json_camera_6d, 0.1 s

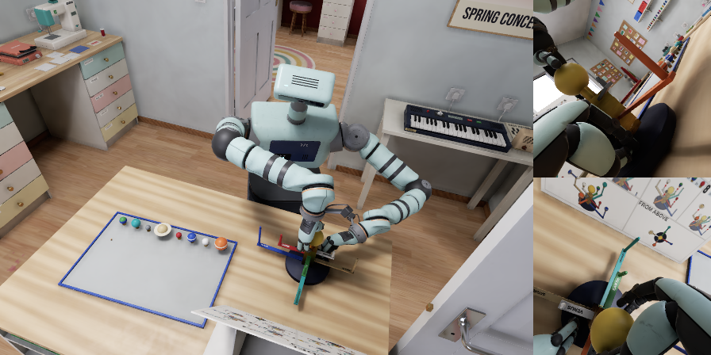R 136 172 925, 33 33 88, -58 81 -8, 59, tips 12 3 104, 20 75 106, 5 75 105. L 178 247 1031, -55 76 35, 71 20 68, 0, tips 12 -38 99, 21 -40 105, 3 -41 103. Base. Camera 888, 7 -74 -67
{"right": {"position": [0.136, 0.172, 0.925], "rotation": [0.740, 0.487, -0.463, -0.583, 0.808, -0.083], "gripper": 0.059, "thumb": [0.012, 0.003, 0.104], "index": [0.020, 0.075, 0.106], "middle": [0.005, 0.075, 0.105]}, "left": {"position": [0.178, 0.247, 1.031], "rotation": [-0.445, -0.619, 0.647, 0.708, 0.200, 0.678], "gripper": 0.000, "thumb": [0.012, -0.038, 0.099], "index": [0.021, -0.040, 0.105], "middle": [0.003, -0.041, 0.103]}, "base": [0.000, 0.000, 0.000]}

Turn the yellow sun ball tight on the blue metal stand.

{"right": {"position": [0.135, 0.173, 0.926], "rotation": [0.880, 0.361, -0.308, -0.422, 0.892, -0.160], "gripper": 0.052, "thumb": [0.012, 0.006, 0.104], "index": [0.020, 0.074, 0.106], "middle": [0.005, 0.073, 0.105]}, "left": {"position": [0.176, 0.254, 1.036], "rotation": [-0.444, -0.624, 0.643, 0.711, 0.192, 0.676], "gripper": 0.000, "thumb": [0.009, -0.036, 0.100], "index": [0.020, -0.039, 0.104], "middle": [0.003, -0.043, 0.106]}, "base": [0.000, 0.000, 0.000]}
